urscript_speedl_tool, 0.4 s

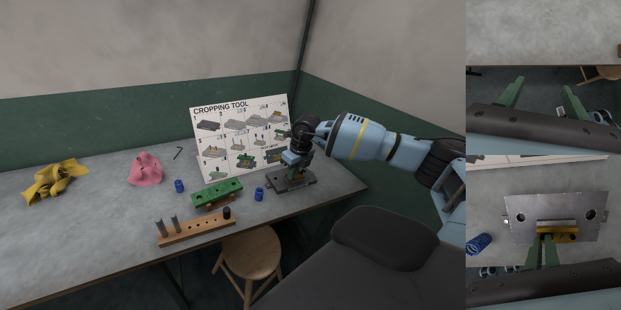R 222 483 472, 0 100 0, 87 0 50, 8. L -469 399 43, -5 89 46, 99 0 10, 68. Base. Head -32 39. Camera 545, 0 63 78, 100 0 0

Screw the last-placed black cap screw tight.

speedl(in_tool([0.002, -0.009, 0.000, 0.00, 0.00, 1.37]), a=5) # right
rq_move(214) # right
speedl(in_tool([0.000, 0.000, 0.000, 0.00, 0.00, 0.00]), a=5) # left
rq_move(98) # left
set_base([0.000, 0.000, 0.000])
set_head([0.00, 0.00])
